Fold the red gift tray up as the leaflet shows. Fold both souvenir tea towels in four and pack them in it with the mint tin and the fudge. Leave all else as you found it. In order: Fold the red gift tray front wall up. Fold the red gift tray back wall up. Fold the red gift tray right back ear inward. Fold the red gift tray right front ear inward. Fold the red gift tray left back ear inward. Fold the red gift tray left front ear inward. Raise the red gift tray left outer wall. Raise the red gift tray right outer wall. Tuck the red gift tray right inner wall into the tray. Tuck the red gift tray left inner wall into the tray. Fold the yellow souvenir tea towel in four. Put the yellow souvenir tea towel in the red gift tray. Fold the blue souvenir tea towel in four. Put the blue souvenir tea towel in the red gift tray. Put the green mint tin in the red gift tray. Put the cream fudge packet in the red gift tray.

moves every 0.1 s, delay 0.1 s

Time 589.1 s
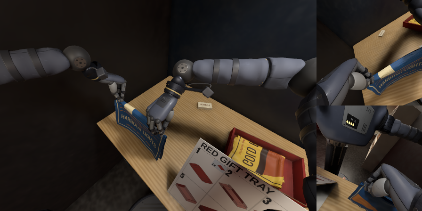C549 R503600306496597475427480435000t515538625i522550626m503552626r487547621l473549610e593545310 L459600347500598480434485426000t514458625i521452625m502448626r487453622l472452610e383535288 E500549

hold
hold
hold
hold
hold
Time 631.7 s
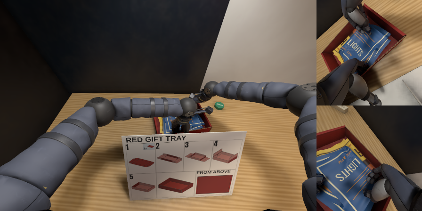C549 R550652367502594467457531585023t515528624i521566625m504565625r488566622l472568609e600560306 L533648325505584446507446416096t515513623i521396625m504394625r488393622l472398603e454580314 E500549

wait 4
Lm500500501
hold
hold
hold
Lm499499500e501495502
Le503485505
Le505476507
Ll500498499e506474506
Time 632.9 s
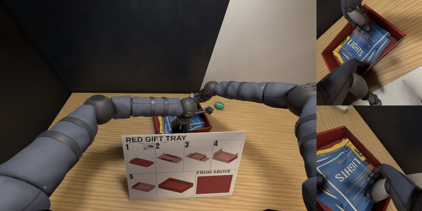C549 R550652367502594467457531585022t515528624i521566625m504565625r488566622l472568609e600560306 L533648325505584446507446416096t515513623i521396625m504394626r488393622l472397603e454577315 E500549

Le508474505
Le506481503
Lm500498499
hold
hold
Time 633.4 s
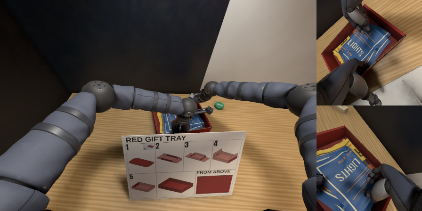C549 R550652367502594467457531585022t515528624i521566625m504565625r488566622l472568609e600560306 L533648326505584446507446416096t515513623i521396625m504394626r488393622l472396602e457566317 E500549

Lm500498500
R500501500
R500502500
R499503500
R499503500m500501500
R500502500
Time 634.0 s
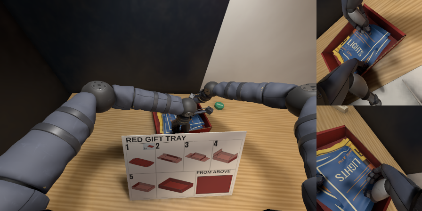C549 R550653367502594467457531585022t515528624i521566625m504565625r488566622l472568609e600561306 L533648325505584446507446416096t515513623i521396625m504394625r488393622l472396602e457566317 E500549

hold
Rm500501501
hold
Rr500499500
R500501500
R500502500 Le498506499
L498501500
Rm500502501 L495501501e494507500
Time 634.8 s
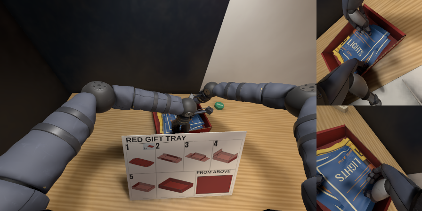C549 R550654367502594467457531585022t515528624i521565625m504565625r488565622l472568609e600561306 L533648325505584446507446416096t515513623i521396625m504393625r488393622l472396602e456568317 E500549

Rr500501500 L494501501e493507500
L493501501e493508500
L493501500e491509499
L494501500e493508499
Rm500503501 L494501501m498498500e493505499
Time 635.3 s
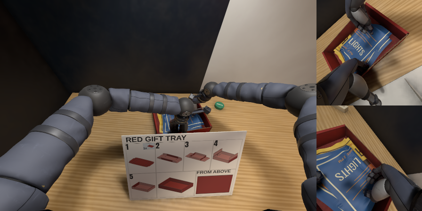C549 R550653367502594467457530585022t515528624i521565625m504565625r488566622l472568609e600561306 L530648326505584446507446416096t515513623i521396625m505394625r488393622l472396602e452571317 E500549

L494501501e495502500
L493501501
L493501500
L493501500
L494501501m498498500
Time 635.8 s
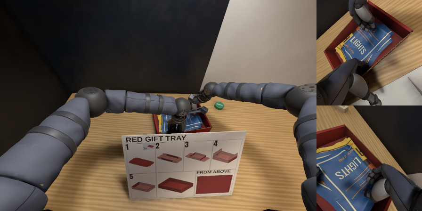C549 R550654367502594467457531585022t515528624i521565625m504565625r488566622l472568609e600561306 L527648326505584446507446416096t515513623i521396625m505393625r488393622l472396602e449572317 E500549

L496501501
hold
L498501500
Lm497499500
Rt500499500i500501500m499504501r500501500l500501500
R500497500t500490500i500510500m499514500r500511500l500509500 L499497500
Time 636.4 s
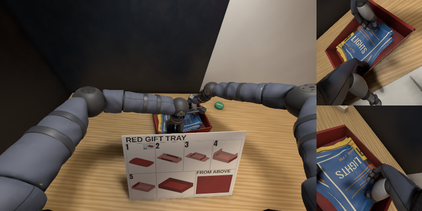C549 R550654367502594467457531585022t515528624i521565625m504565625r488566622l472568609e600561306 L526648326505584446507446416096t515513623i521396625m504393625r488393622l472396602e448572317 E500549

R500491500t500482500i500518500m499523500r500519500l500518500 L499492501
R500487501t500475500i500524500m500532498r500523500l499523498 L499487501
R500485501t500479500i500520500m501531497r500517500l500519497e502490500 L500485501m502501500
R501484501501501500500m501512499r500512500e504488498 L496484505502499501500
R504483502503504500500i500505500m500499501e506485497 L488483511504499501500
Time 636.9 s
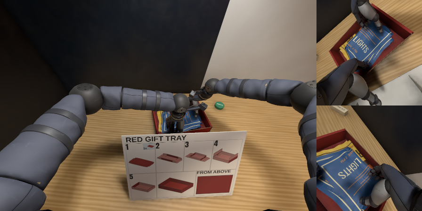C549 R551647367502594467457530585082t515501625i521593625m504603623r488592622l472595607e602556306 L525641327505584447508446416096t515513623i521396625m503393625r488393622l472396602e446568317 E500549

R505482504505506500500m500492502 L483482516506499500500
R505482503505506500500 L482483517506499500500
R505482503505505500500 L482483517506499501500
R506483504505505500500 L482483518506499501500
R506483504505506499500 L483483518506499501500
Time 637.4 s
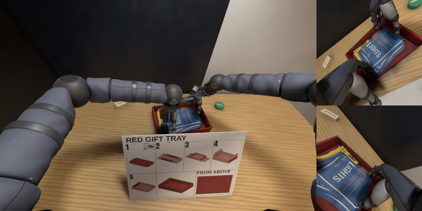C549 R553638370499597476466522592080t515499624i521594625m504595625r488595622l472596607e606549303 L515633336505590457510456411096t515513623i521396625m504393625r488393622l472396602e438561318 E500549

R505483504505506499500e509493492 L483483517506499501500
R503487503504504500500e508500493 L486488512505499501500e491487499
R502494501 L493495505
hold
hold
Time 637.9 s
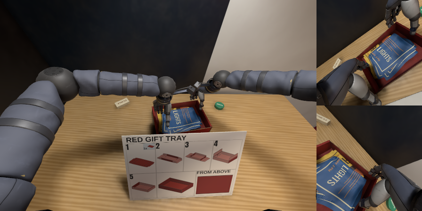C549 R555632371498598482472517595080t515499624i521594625m504595625r488595622l472596607e609547300 L510628342504593463512463408096t515513623i521396625m504393625r488393622l472396602e433556318 E500549

hold
hold
hold
Le503487501
Re500501500 Le507474501
Le509468500
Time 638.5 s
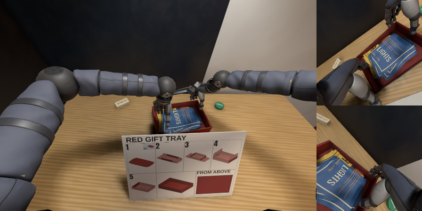C549 R555632371498598482472517595080t515499624i521594625m504595625r488595622l472596607e609547300 L510628342504593463512462408096t515513623i521396625m504393625r488393622l472396602e434554318 E500549

L500499500e510470499
Le509474498
hold
hold
hold
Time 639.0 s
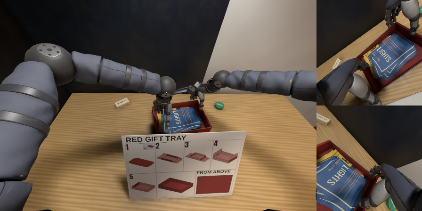C549 R555632371498598482472517595080t515499624i521594625m504595625r488595622l472596607e609547300 L510627342504593463512463408096t515513623i521396625m504393625r488393622l472396602e438541318 E500549

R513500505501505499500 L507503492497500500500
R527501510503510499500 L515507485495501499500
R534502512504512500500 L518509481494502499500
R533502511504511500500 L518508481494501499500
R531501512504511499500e505499496 L518508482494501499500e516508501
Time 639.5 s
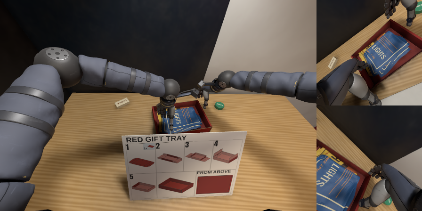C549 R564633375497599485483514598080t515499624i521594625m504595625r488595622l472596607e612548298 L515630336505590457510457410096t515513623i521396625m504393625r488393622l472396602e442544318 E500549

R530500512503511499500 L517508483494501499500e515506500
R531500512503511499500 L516508482493501499500
R532503512504511499500 L516509482494501500500
R530507511504511498500 L513511489496501500500
R528513509503510498500 L508514496e507516501
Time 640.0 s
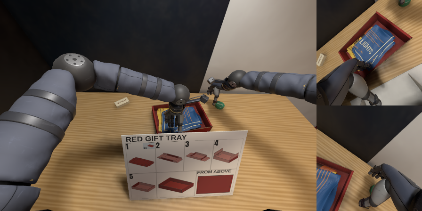C549 R581633382496600493504508600080t515499624i521594625m504595625r488595622l472596607e615548295 L524633326505584447508447416096t515513623i521396625m504393625r488393622l472396602e450548319 E500549

R528515509503510498500e502513500 L505514499e502522500
R528515509503510497500 L505514499e500525499
R529516508503510497500 L505515499e500526498
R526513508503509498500 L505514499e503521498
R516509504 L503509499e500515498
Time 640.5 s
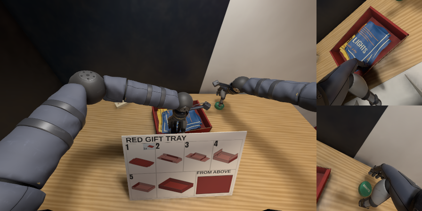C549 R597642387499600499523502597080t515499624i521594625m504595625r488595622l472596607e614555296 L528642325505584445508445417096t515513623i521396625m504393625r488393622l472396602e452560318 E500549

R505502502501502499500 Le499507499
R500499500
hold
L500500500
L501503500
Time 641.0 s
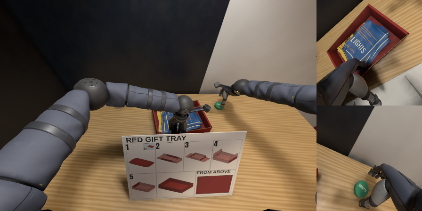C549 R601644388500600500528500596080t515499624i521594625m504595625r488595622l472596607e614557296 L529644325505584445508445417096t515513623i521396625m504393625r488393622l472396602e452565318 E500549

L500505500e499508499
L500506500e497512498
L499506500e497512498
L499506500e500506499
L500506500e501504499
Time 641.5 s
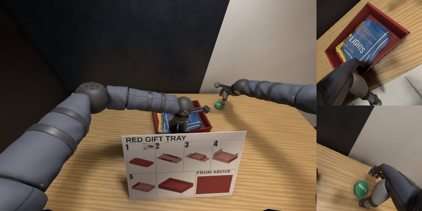C549 R601644388500600500528500596080t515499624i521594625m504595625r488595622l472596607e614557296 L529647325505584445508445417096t515513623i521396625m504393625r488393622l472396602e452568317 E500549

hold
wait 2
L499501500
hold
L498501501
L496500502
